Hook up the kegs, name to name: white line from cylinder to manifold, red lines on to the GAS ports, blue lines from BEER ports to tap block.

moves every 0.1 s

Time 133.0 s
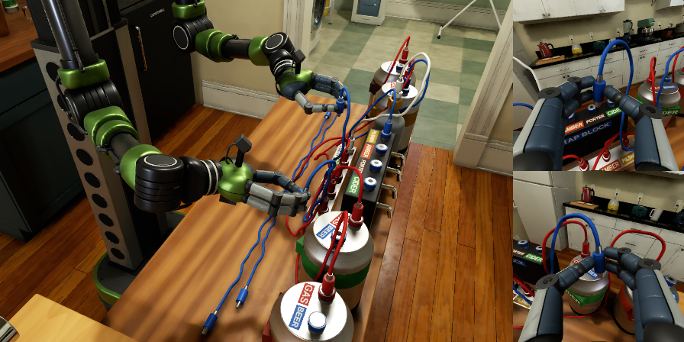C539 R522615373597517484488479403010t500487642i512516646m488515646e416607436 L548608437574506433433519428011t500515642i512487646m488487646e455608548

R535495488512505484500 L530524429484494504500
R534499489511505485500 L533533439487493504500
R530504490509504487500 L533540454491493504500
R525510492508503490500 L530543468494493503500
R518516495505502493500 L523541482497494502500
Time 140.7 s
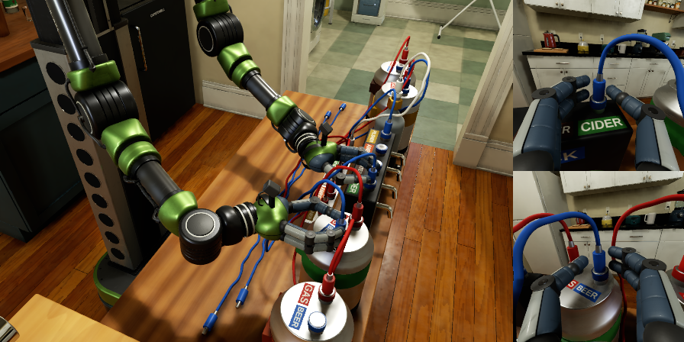C539 R537627368598498479479497402028t500476646i512522647m488522647e426603427 L563637415581498441441504419023t500520644i512479646m488479647e477599521

R466490510498500502500 L469486520501503499500t500502501
R457486514495500504500 L460475524502505498500t500502501
R453484516492500507500 L455467528503507497500t500502501
R452485518489500509500 L454463531505508496500
R451487518487499511500 L455463537508509495500
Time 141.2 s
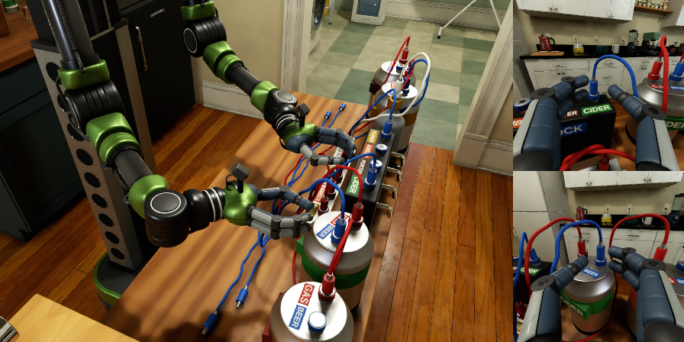C539 R521623373598503479480489403028t500476646i512522647m488522647e415607438 L549628423577499436436507423027t500523645i512478646m488478647e463606537

R449489518485499513500 L456464545512510495500
R445491517483498515500 L459469557516509495500
R442493516481497517500t500501500m500499500 L464475569521508495500m500501500
R443497512481497518500i500499500 L473484580524507496500t500497499i500503499m500504499
R447502508482496518500 L483492586526505496500t500501500i500499500m500501500
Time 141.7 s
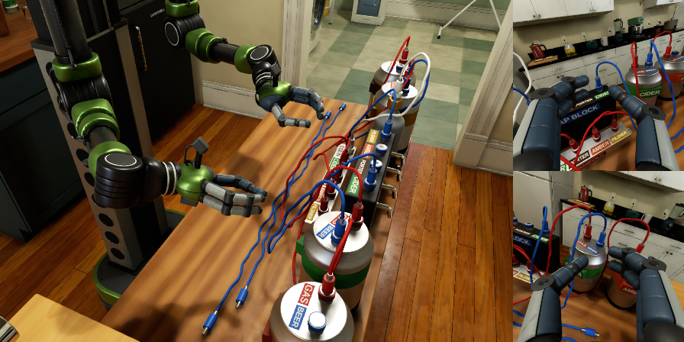C539 R500620379596518479487464408028t500477645i512522647m488522647e406608451 L533617445568509427428527436027t500523645i512478646m488479647e445608557

R453507502483496517500t500501500 L492499589527504497500t500496499i500503499m500503499
R458511497484496517500 L498504590526503497500t500500501i500500501m500499501
R463514493485495517500 L501507589525502498500
R466516491486495517500 L502509589525502498500
R470519489487494517500 L503511589524502498500t500501500m500499500
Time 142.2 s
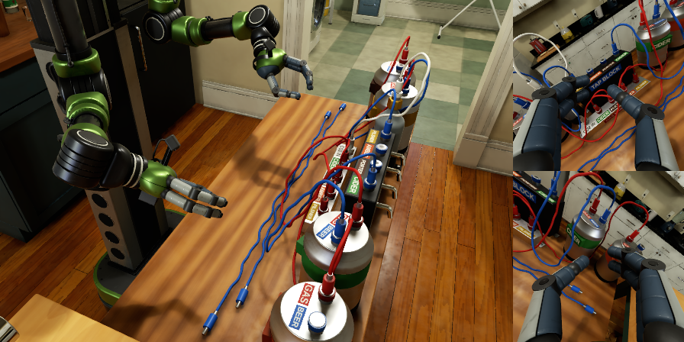C539 R483625378591535479503444417026t500478645i512521647m488521647e404608455 L532618480566531431427550453026t500522646i512479647m488479647e430606561

R473521488487494517500 L504514588524502498500
R478524487488493517500 L507517587523501498500
R481527486488492518500 L509520586523501498500
R486529485489492518500 L511524585523501498500
R489532485489491519500 L512527584523501499500
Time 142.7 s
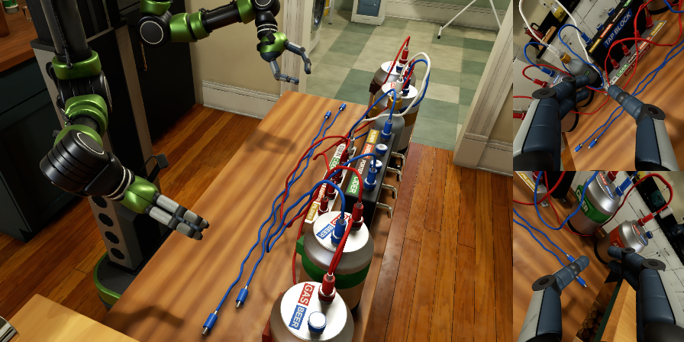C539 R475635373583552481524434429026t500478645i512521647m488521647e406608452 L535625514566549442428564472026t500522645i512479647m488479647e426605552

R493534484490490521500 L514532581523501501500
R496537483490489523500 L516537579524502503500
R500540482490487526500 L520544573526505505500
R504543482490486528500 L525550566528507508500
R508545481492485531500 L533557553529510511500
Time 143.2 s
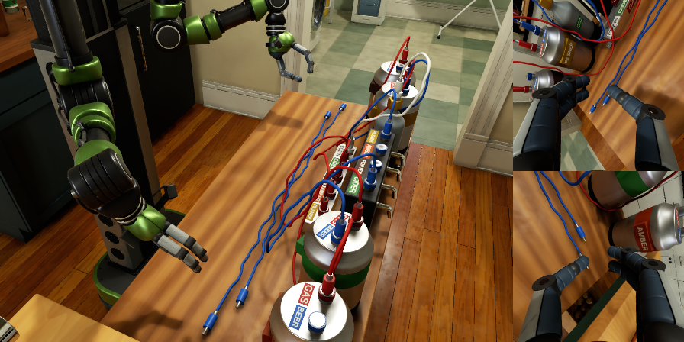C539 R473651366567573484555438444026t500478645i512521647m488521647e410608443 L541640544562567459426567497026t500522645i512479647m488479647e438607549

R511545481494485533500 L541562540530511515500
R513541482496486534500 L547564525529512519500
R513536483498487533500 L549561512527511520500
R510530488499490528500 L541551503521509518500
R506523492500493520500 L529539499516506514500
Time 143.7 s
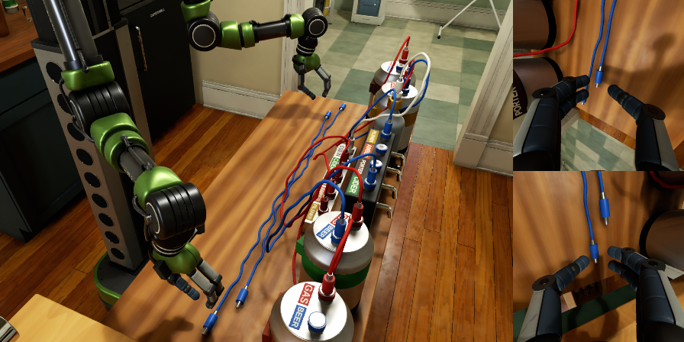C539 R477667359533594490585466461026t500478645i512521647m488521647e423604427 L558665555539590480415543530026t500522645i512479647m488479647e465607553

R502515496500496512500 L515523498
L506511499505502504500
hold
hold
hold
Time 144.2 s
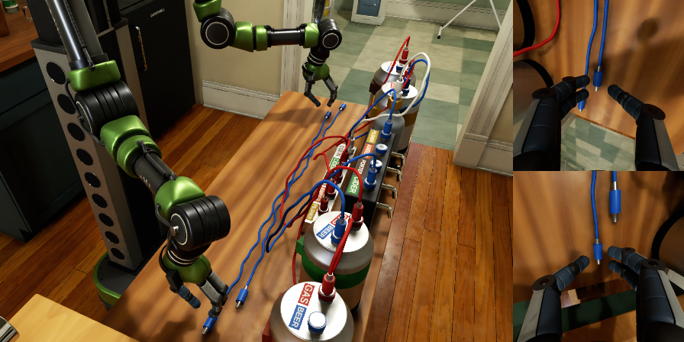C539 R477671358523597491590475464026t500478645i512521647m488521647e427602424 L562671555532594487413534536026t500522645i512479647m488479647e473606553

hold
hold
hold
R499500500 L499500500
L499500500
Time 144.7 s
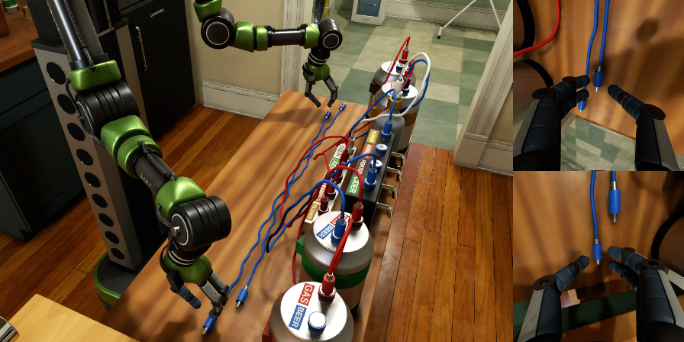C539 R478672358523597491590475464026t500478645i512521647m488521647e427602424 L562671555532594487413534536026t500522645i512479647m488479647e473606553

hold
hold
hold
R502505499502501503500 L504505498501500504500
R504509498503502506500 L508510497503501508500
R505513498503502507500 L511513496504501511500
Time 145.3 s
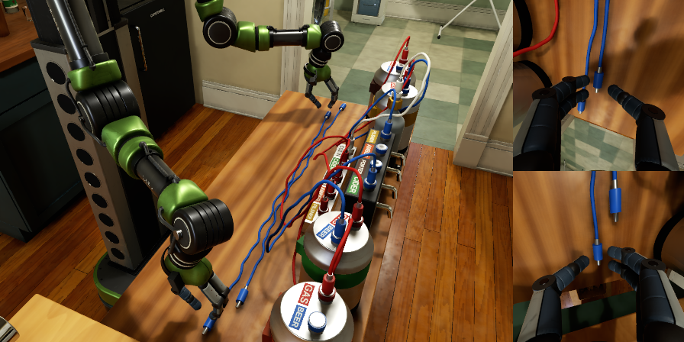C539 R478673357520598492590478463026t500478645i512521647m488521647e429601422 L563673554529595488412531536026t500522645i512479647m488479647e476605552

R506513498503502507500 L510514496505501511500
R504513499502501505500 L508513497505501510500
R503511499501501504500 L505512498504501509500
R501510500 L502510499503501507500
R500510501 L501510500502500505500
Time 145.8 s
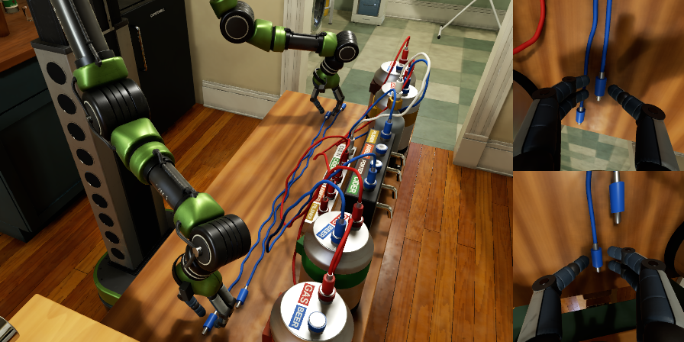C539 R480678357513599494591486460026t500478645i512521647m488521647e435597417 L566678553515599493410517539026t500522645i512479647m488479647e489600551

R499510501 L500510500
R499510500 L500510500
R499508500 L499507500
L499504500
hold
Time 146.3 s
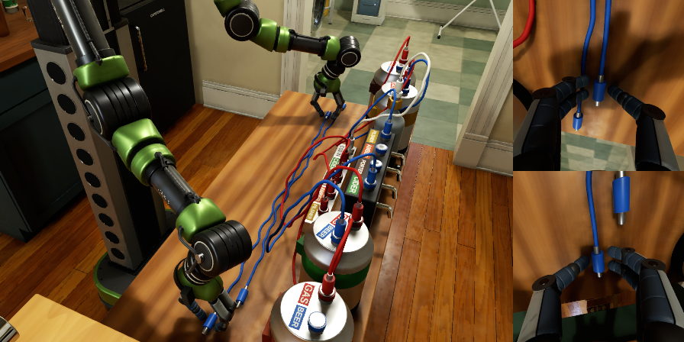C539 R480681357513599494591486460025t500479645i512521647m488521647e436596415 L566681553513599494409514539026t500522645i512479647m488479647e492599551

hold
hold
R500506500t500503501i500496500m500495500 L500506500t500497501i500505500m500505500
R500510500i500495500m500494500 L499510500i500506500m500506500
R500511500t500504501i500495500 L499511500
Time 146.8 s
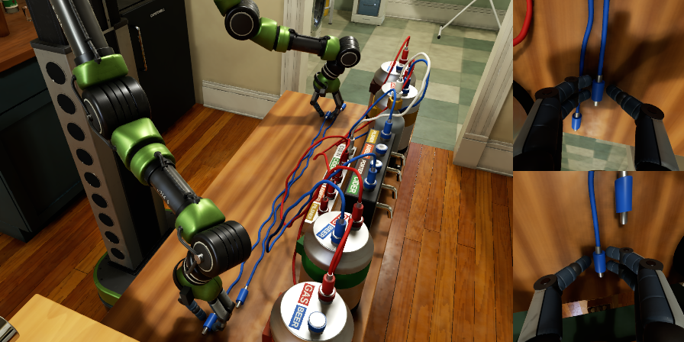C539 R479682357512599495591487460019t500481645i512518647m488517647e436596415 L565682553512599495409514539019t500519645i512483647m488483647e493598551

Rt500504501i500495500m500494500 Lt500496501i500506500m500506500
R503510499t500503501i500495500m500494500 Lt500497501i500506500m500506500
Rt500498501i500498500m500499500 Lt500502501i500502499m500502499
Rt500509497i500491497m500491496 Lt500491497i500510496m500510496
Rt500520490i500483492m500482491 L503510498t500479490i500518491m500518491
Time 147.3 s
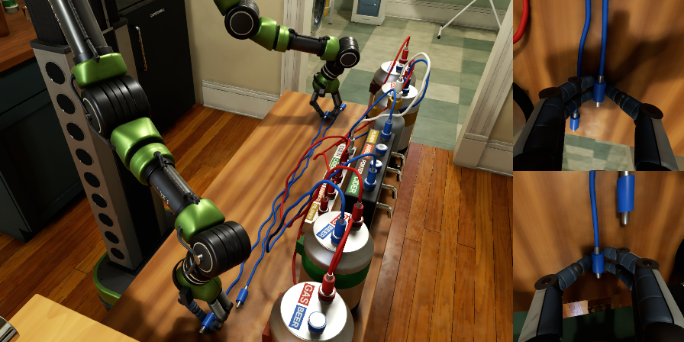C539 R479682357512599495591487460013t500484644i512514647m488513647e437595414 L565682553512599495409513539013t500517643i512487647m488487646e493598551

Rt500529484i500476488m500475487 Lt500471485i500524488m500524488
Rm500477488 Lt500473486
Rt500526487
hold
R502505500 L502506499
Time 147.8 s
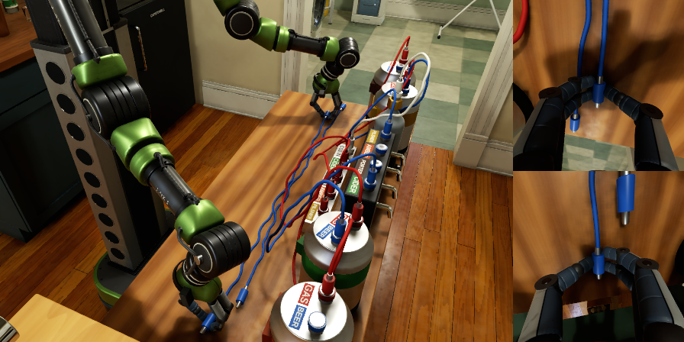C539 R479682357512599494591486460010t500486642i512514646m488513646e437596414 L565682553512599495409514539011t500515642i512487646m488487646e493598551

R500497500500501497500 L499497500498500497500
R499486501499502494500 L494487501496499494500
R498475500498505489500 L486475503491497489500
R497465500498507484500t500524488i500479490m500479490 L476463506487495484500
R497459498499510480500t500519492i500483492m500483492 L465453507482493479500
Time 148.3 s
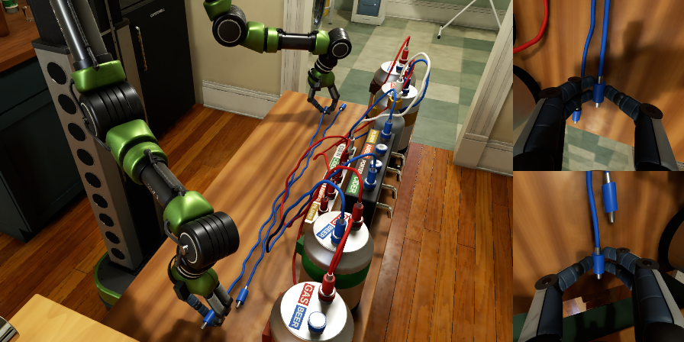C539 R480676356524597492586475456011t500486642i512514646m488513646e431600420 L562675554524596486410528534011t500515642i512487646m488487646e481604552

R500457495500513477500t500521491i500482492m500481492 L458445507478492477500
R506455491502515474500t500523488i500479490m500479490 L455437502475489476500
R511455488505516472500t500527486i500477489m500477489 L455431496473488476500
R514454486507517471500 L460428484471487478500
R516455486509517471500t500526486 L465428471471487480500
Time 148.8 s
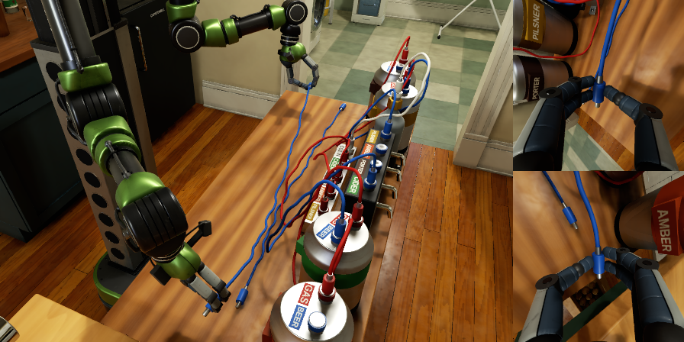C539 R484658352554584488562451438010t500486643i512514646m488513646e422603423 L546650552555575463421561505011t500515642i512487646m488487646e449608551

R516457486510516473500m500476488 L473432457471488484500
R516459486510515474500 L479437446471490488500
R517461486510513475500 L486443437472493491500
R517463487510513476500 L491449431472495494500
R518465487511512477500t500523488i500479490m500479490 L496455426473496496500
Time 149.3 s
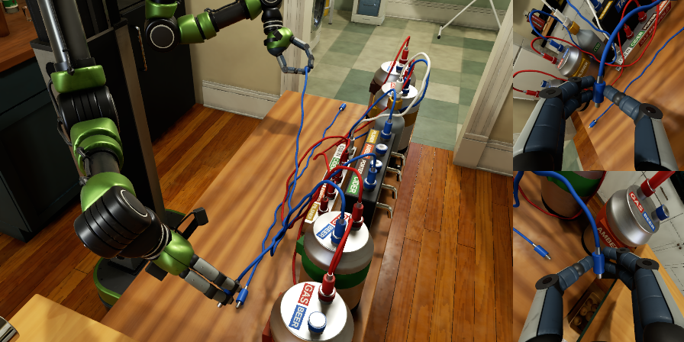C539 R491642347576563485530445422010t500486643i512514646m488513646e419602421 L540627529570549448432567472011t500515642i512487646m488487646e432606548

R518467487511512478500t500519492i500483493m500483493 L500459424473497498500
R518468487511511478500t500519491i500483492m500482492 L504464422473497499500
R519469487511511479500 L507467420473498499500
R519471487511511479500 L511472418473498500500
R520472486511511478500 L514476417473497501500
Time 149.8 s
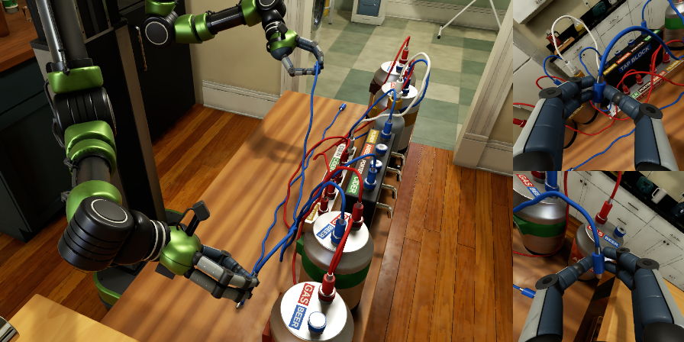C539 R499629341589542480502453412011t500486643i512514646m488513646e419601417 L543613498573529438434555448011t500515642i512487646m488487646e430606554

R521473486511511478500 L519482417473497502500
R523474485511511477500 L524488418472496503500
R524475484512512477500t500523489i500480491m500480491 L532496420472496503500
R526477483512512477500t500524488m500479490 L539504424473495504500
R528479482513512478500t500526485i500477489m500476488 L546514430475495505500
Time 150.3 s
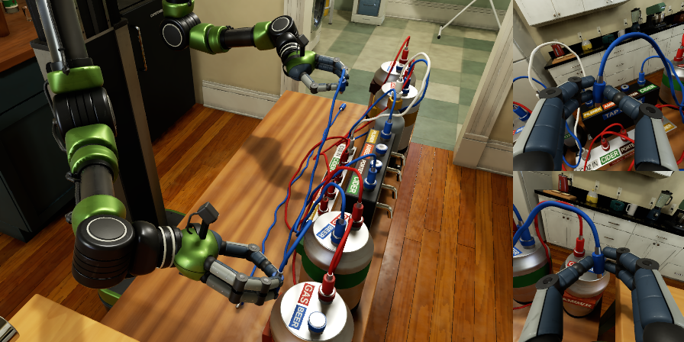C539 R509619334594518470476471407011t500486643i512514646m488513646e420600415 L555610466576509436437529429011t500515642i512487646m488487646e445608555

R530482482513512479500 L551522436477495507500
R531488483512510481500 L555532447479494508500
R530496485511509483500 L554539458482494508500
R524507489508506487500 L544542472487495506500
R517515494506504492500t500524488i500479490m500478489 L532539484491496504500
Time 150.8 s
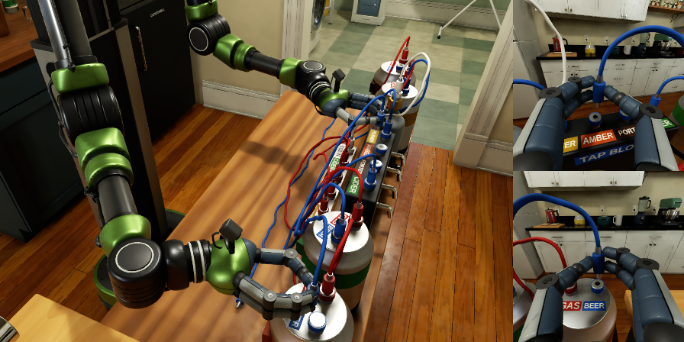C539 R521617327592502461461493408010t500486642i512514646m488514646e425597410 L575623448580500440440505420011t500514642i512487646m488487646e467606542

R509514498t500518492i500483493m500482492 L518527494
R504508500i500484493m500483492
Rt500518492 L502505501
R500499502500501500500 L500501501500500501500
hold
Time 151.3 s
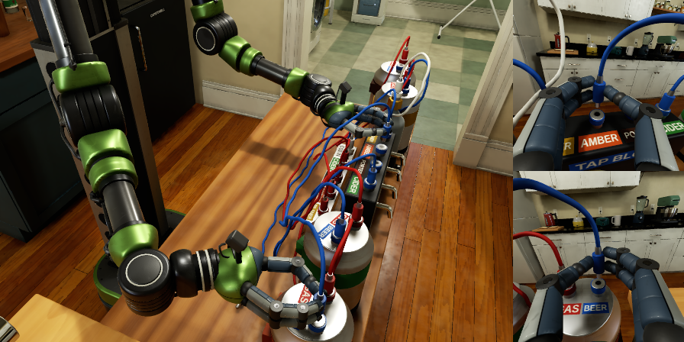C539 R522620326591500459459495409011t500486643i512515646m488514646e427595408 L578629447581500441441502419011t500514642i512487646m488487646e473605538

hold
hold
hold
hold
L499498502
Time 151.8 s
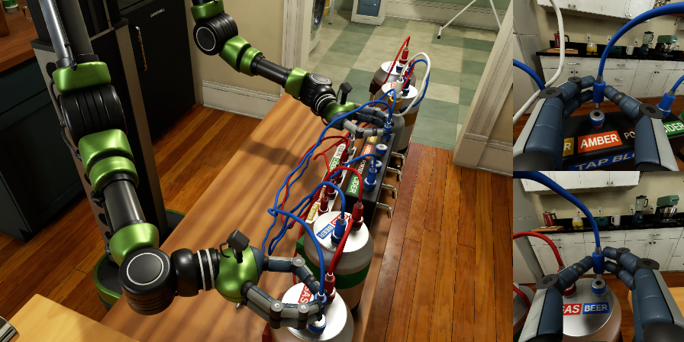C539 R522620327591501459459495409011t500486643i512515646m488514646e427596408 L578629446581500441441501419011t500514642i512487646m488487646e473605538

R499498502
hold
L499499502
hold
hold
hold
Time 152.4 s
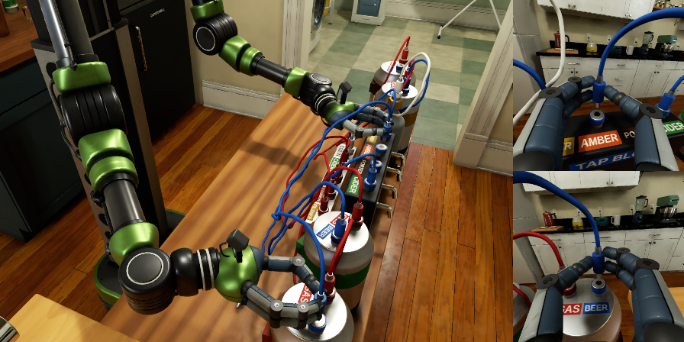C539 R522620327591501459459495409011t500486643i512515646m488514646e427596408 L578628447581500441441501419011t500514642i512487646m488487646e472605538

R501502502499499500500 L498504502
R502506503 L498509502499500500500
R502509503498499500500 L498512502
R501509502 L499511501
R500510502 L499510501
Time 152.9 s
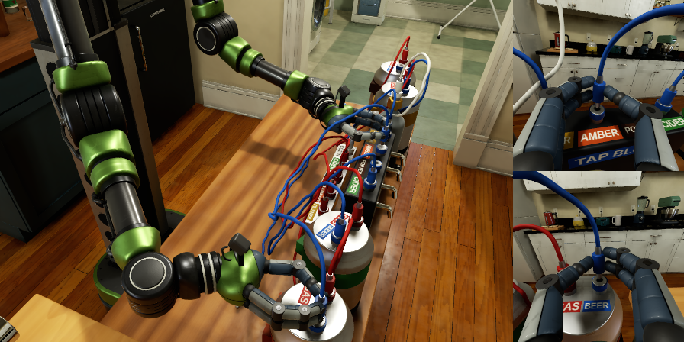C539 R523622327592500460460494409011t500486643i512515646m488514646e428595407 L578632447581500441441501419011t500514642i512487646m488487646e473605538

R499509502500500500500 L499510501
R499506502
Rt500520490i500483492m500482492 L499504502
Rt500523488i500480491m500479490
Rt500525486i500478490m500477489
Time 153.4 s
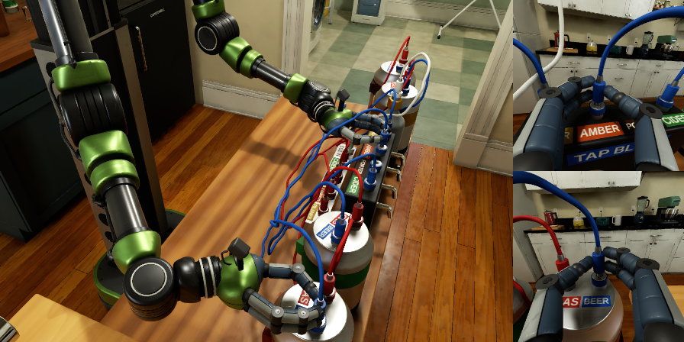C539 R523625327591499460460494409011t500486643i512515646m488514646e428594406 L578634447581499441441501419011t500514642i512487646m488487646e474604537

Rt500526485i500477489m500476488
L499502501
hold
hold
hold
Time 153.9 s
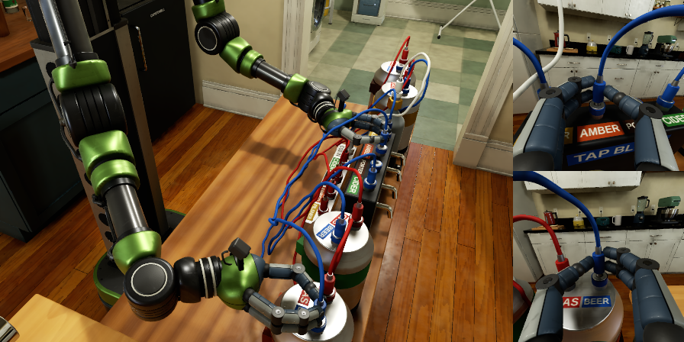C539 R523625327592499460460494409010t500487642i512515646m488514646e428594406 L578634447581499441441501419011t500514642i512487646m488487646e474604537

R500502501
R500505501 L499505501
R500508502 L499508501
R499510502 L499511501
R500511502 L500512501
